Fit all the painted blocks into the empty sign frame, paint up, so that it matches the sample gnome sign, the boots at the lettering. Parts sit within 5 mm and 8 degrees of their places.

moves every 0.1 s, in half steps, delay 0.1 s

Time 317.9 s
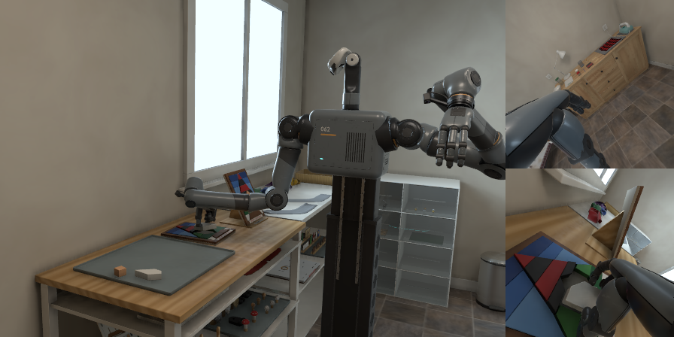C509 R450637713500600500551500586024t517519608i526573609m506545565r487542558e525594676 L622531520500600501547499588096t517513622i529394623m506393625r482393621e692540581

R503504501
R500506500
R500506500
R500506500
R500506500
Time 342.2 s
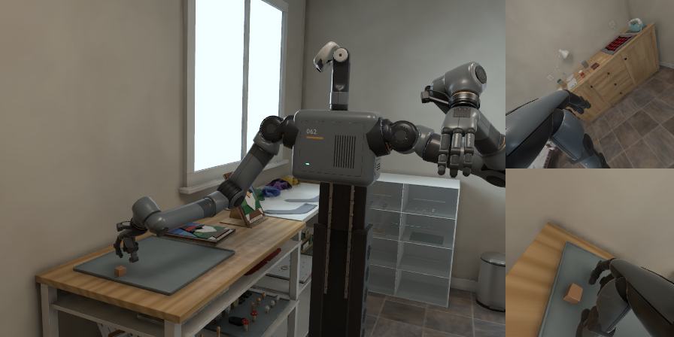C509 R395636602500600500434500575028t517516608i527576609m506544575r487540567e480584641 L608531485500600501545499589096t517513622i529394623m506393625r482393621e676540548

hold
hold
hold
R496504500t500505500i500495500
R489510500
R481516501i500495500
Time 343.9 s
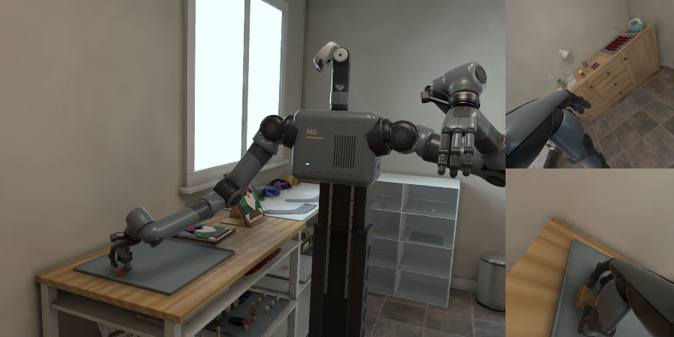C509 R390645602500600500434500575017t517523607i526570609m506544575r487540567e478582637 L608531485500600501545499589096t517513622i529394623m506393625r482393621e676540548

Ri500495500
Ri500495500
Rt500499500i500498499
Rt501501499i500497498m500500497r500500498
Rt501502499i500497498r500500497
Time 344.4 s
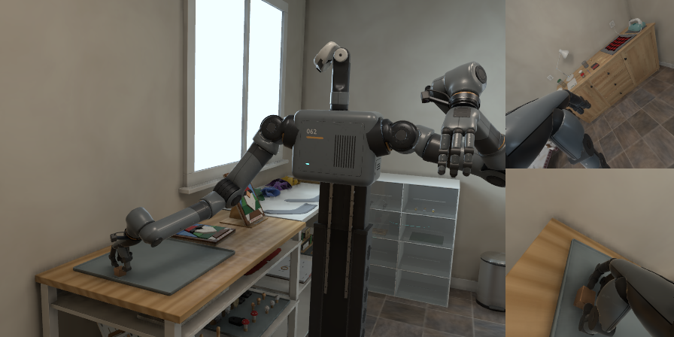C509 R390645602500600500434500575014t517524608i526565609m506544574r487540566e478582637 L608531485500600501545499589096t517513622i529394623m506393625r482393621e676540548

Rt501505499i500496499m500500497
Rt500504499m500500497r500500497
Rm500500497r500500497
Rm500500497
R500500500m500500497r500500497
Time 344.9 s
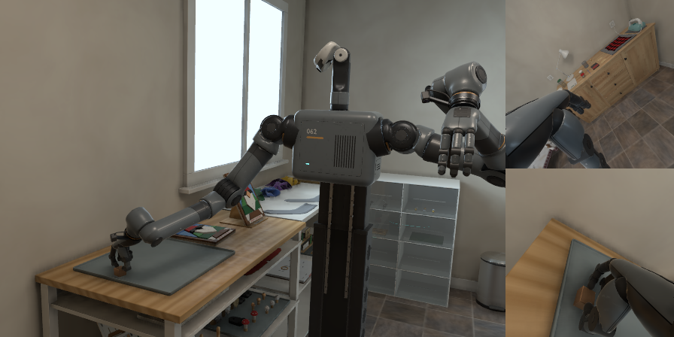C509 R390644602500600500434500575012t517526608i526565609m506544569r487540562e478582637 L608531485500600501545499589096t517513622i529394623m506393625r482393621e676540548

R500492500
R501478502m500500497r500501498
R501460508
R505448519500502500500
R517458551500504500500m500501499r500501499
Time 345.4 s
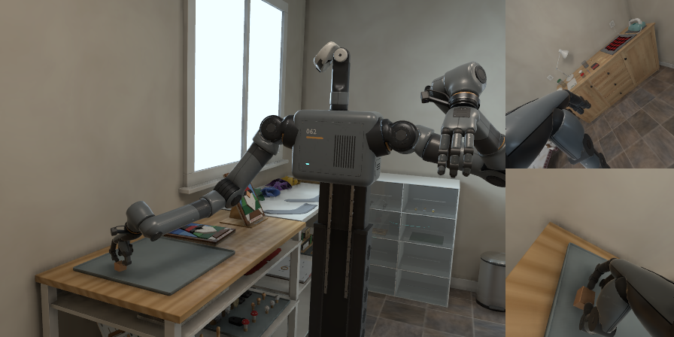C509 R390637604500600500434500575012t517526608i526565609m506544565r487541559e478583640 L608531485500600501545499589096t517513622i529394623m506393625r482393621e676540548

R529476585500506500500
R539486605499508498500e539514588
R540486609499510498500e542508587
R541484606500510500500e548506578
R546486607502510499500e553502574
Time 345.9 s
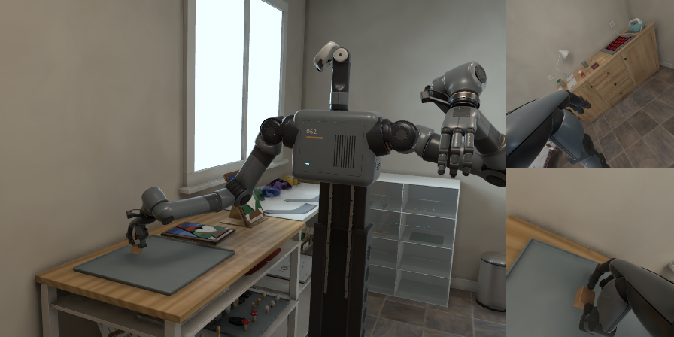C509 R400631631500600499440500580012t517526608i526565609m506545565r487542558e490586662 L608531485500600501545499589096t517513622i529394623m506393625r482393621e676540548

R547490604502512499500e557500569
R547494604499512498500e559496562
R549498605499512498500e563492560
R551500605502512499500e565488555
R551502603502512499500e565488549
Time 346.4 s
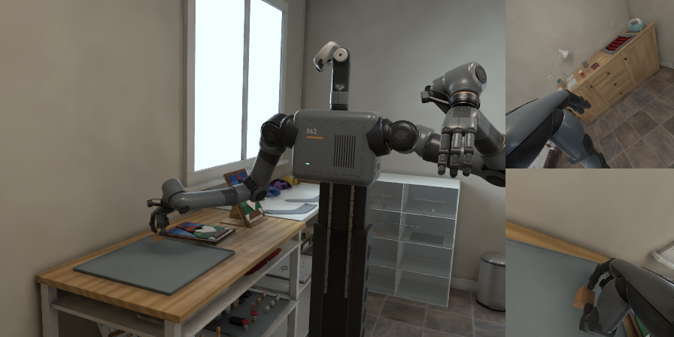C509 R414629660500600500449500586012t517526608i526565609m506545565r487542558e507584680 L608531485500600501545499589096t517513622i529394623m506393625r482393621e676540548

R551500603500514500500e565484544
R551500603500514500500e564480540
R549502605500514500500e562478537
R549504604501514497500e560478531
R547506604501512497500e556476526
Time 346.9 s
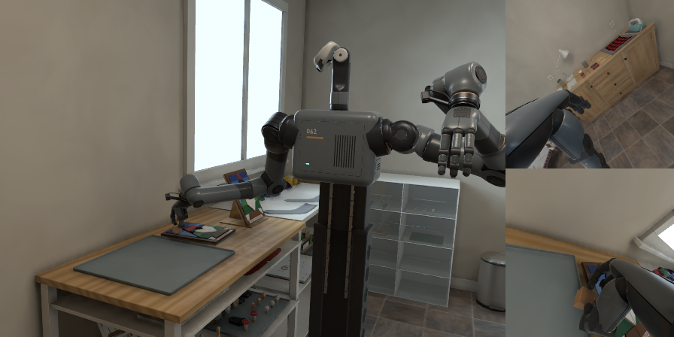C509 R428629689500600500461500592012t517526608i526565609m506545565r487542558e525579691 L608531485500600501545499589096t517513622i529394623m506393625r482393621e676540548

R544512603500512500500e553476521
R547516604500514500500e549476518
R545516599500512500500e542480515
R538516586500510500500e534482511
R530514570502508499500
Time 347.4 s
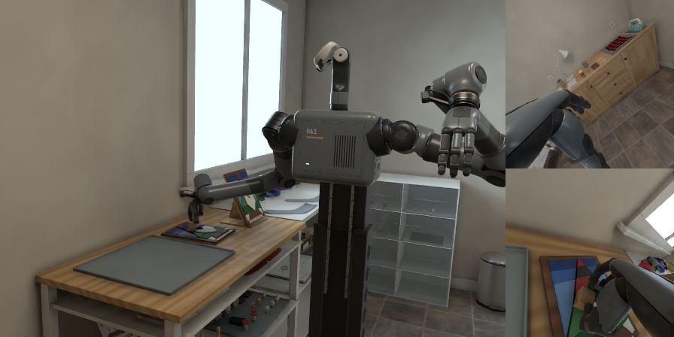C509 R440633716500600499471500596012t517526608i526565609m506545565r487542558e537573695 L608531485500600501545499589096t517513622i529394623m506393625r482393621e676540548

R524512553502506499500
R514512531
R506510515501502502500
R502506506
hold
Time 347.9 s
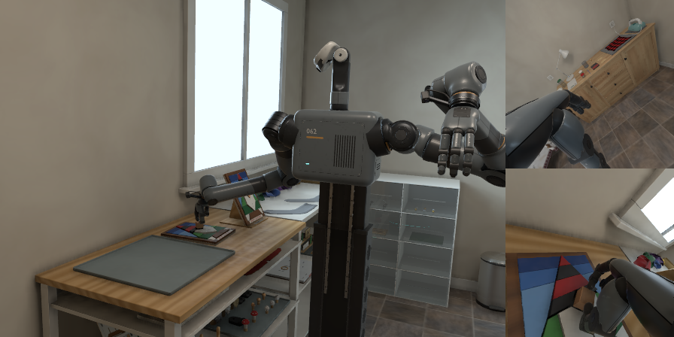C509 R443636724500600500474500597012t517526608i526565609m506545565r487542558e539572695 L608531485500600501545499589096t517513622i529394623m506393625r482393621e676540548

hold
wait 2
R500498500499502498500
R498498501
R496500501500502500500
R498504501500502500500
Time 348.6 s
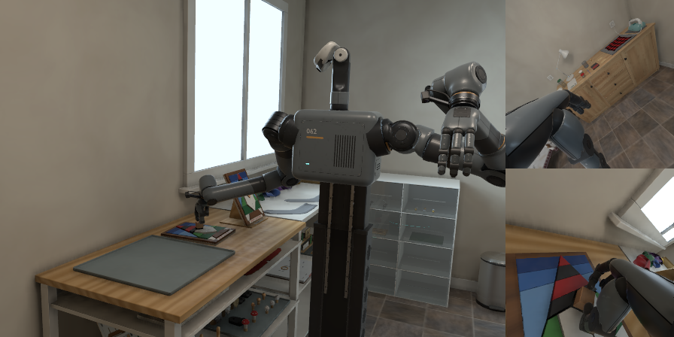C509 R443636724500600500476500597012t517526608i526565609m506545565r487542558e538572695 L608531485500600501545499589096t517513622i529394623m506393625r482393621e676540548

R500506500
R500506500
R500506500
hold
R499502498
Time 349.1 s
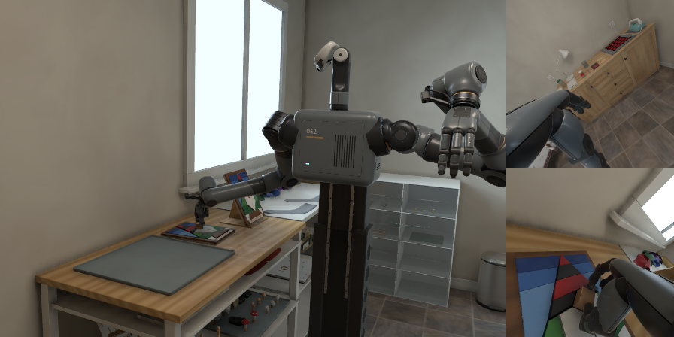C509 R443637724500600500476500597012t517526608i526565609m506545565r487542558e538573695 L608531485500600501545499589096t517513622i529394623m506393625r482393621e676540548

R500504500
R500508500
R500508500
R500506500
R500506500
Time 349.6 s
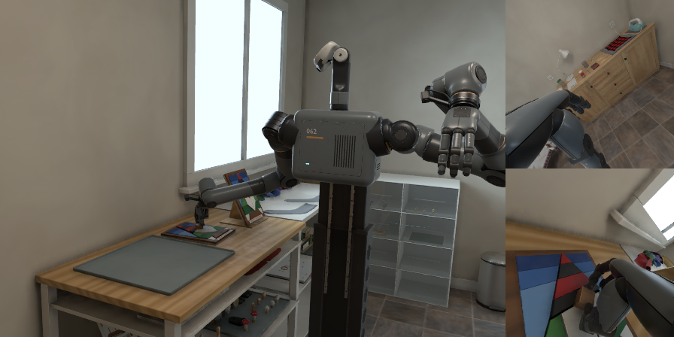C509 R443639724500600500476500597012t517526608i526565609m506545565r487542558e538573695 L608531485500600501545499589096t517513622i529394623m506393625r482393621e676540548

R500506500
R500506500
R500506500
R500506500
R500506500
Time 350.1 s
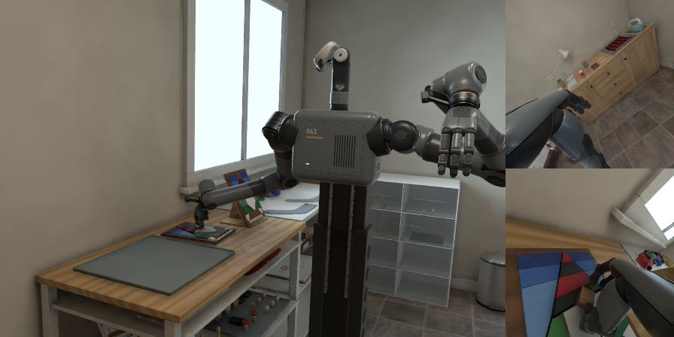C509 R443641724500600500476500597012t517526608i526565609m506545565r487542558e537574694 L608531485500600501545499589096t517513622i529394623m506393625r482393621e676540548

R502508499
R502506499
hold
R500502500
hold
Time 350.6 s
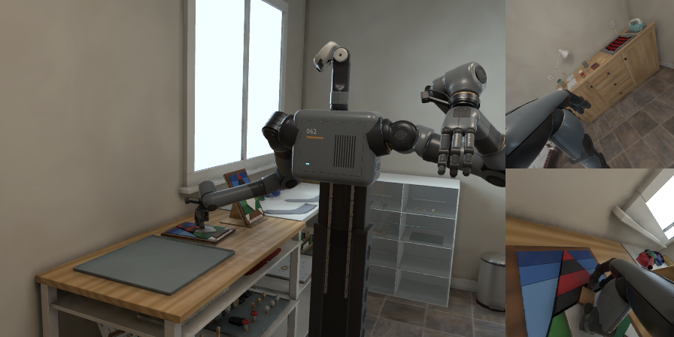C509 R443642724500600500476500597012t517526608i526565609m506545565r487542558e537574694 L608531485500600501545499589096t517513622i529394623m506393625r482393621e676540548

R500500500
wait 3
Rt501502499i500498499
Rt501500500i500499500
Rt500499500i500501500
Rt499498500i500502500
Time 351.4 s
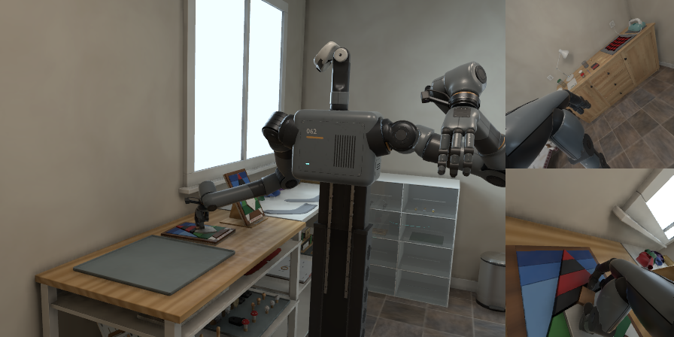C509 R443642724500600500476500597013t517526608i526565609m506545565r487542558e537574694 L608531485500600501545499589096t517513622i529394623m506393625r482393621e676540548

Rt499497500i500503500
Rt500499500m500499503r500499503
Rm500500506r500499505
Rm500500506r500498506
Rm500500506r500499505
